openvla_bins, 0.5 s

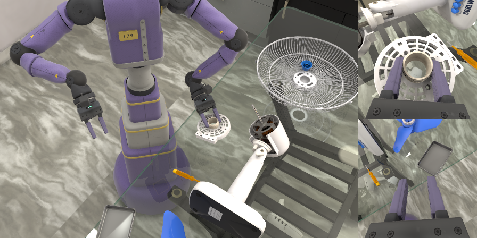R -247 42 1205, 40 92 1, -87 39 -30, 28. L 123 10 1417, 39 89 -22, -92 37 -13, 38. Camera 1259, -1 -62 -78

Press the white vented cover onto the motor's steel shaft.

128 128 128 128 128 128 103 170 68 89 106 168 102 1
